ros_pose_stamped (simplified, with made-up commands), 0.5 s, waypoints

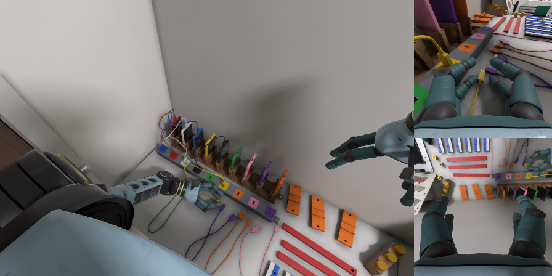R 453 -110 427, 0 0 -100, 0 100 0, 112, tips 19 -66 131, 19 66 131, -19 66 131, -19 -66 131. L 381 179 27, 38 -87 -30, -92 -40 0, 22, tips 19 19 131, 19 -19 131, -19 -19 131, -19 19 131. Base. Camera 116 44 773, 52 36 -78, 57 -82 0
right_pose: {position: {x: 0.4531, y: -0.1096, z: 0.4269}, orientation: {x: 0.000, y: -1.000, z: 0.001, w: 0.000}}
right_gripper: {position: 0.1117}
right_thumb: {thumb_x: 0.0186, thumb_y: -0.0659, thumb_z: 0.1312}
right_index: {index_x: 0.0186, index_y: 0.0657, index_z: 0.1312}
right_middle: {middle_x: -0.0186, middle_y: 0.0657, middle_z: 0.1312}
right_ring: {ring_x: -0.0186, ring_y: -0.0657, ring_z: 0.1312}
left_pose: {position: {x: 0.3811, y: 0.1794, z: 0.0275}, orientation: {x: 0.675, y: -0.443, z: 0.494, w: 0.323}}
left_gripper: {position: 0.0217}
left_thumb: {thumb_x: 0.0186, thumb_y: 0.0189, thumb_z: 0.1311}
left_index: {index_x: 0.0186, index_y: -0.0189, index_z: 0.1312}
left_middle: {middle_x: -0.0186, middle_y: -0.0188, middle_z: 0.1312}
left_ring: {ring_x: -0.0186, ring_y: 0.0188, ring_z: 0.1313}
base: {forward: 0.0000, left: 0.0000, turn_left: 0.000}

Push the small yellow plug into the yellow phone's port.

left_pose: {position: {x: 0.3784, y: 0.1799, z: 0.0264}, orientation: {x: 0.653, y: -0.474, z: 0.478, w: 0.347}}
left_gripper: {position: 0.0222}
left_thumb: {thumb_x: 0.0186, thumb_y: 0.0194, thumb_z: 0.1307}
left_index: {index_x: 0.0186, index_y: -0.0194, index_z: 0.1315}
left_middle: {middle_x: -0.0186, middle_y: -0.0192, middle_z: 0.1314}
left_ring: {ring_x: -0.0186, ring_y: 0.0193, ring_z: 0.1315}
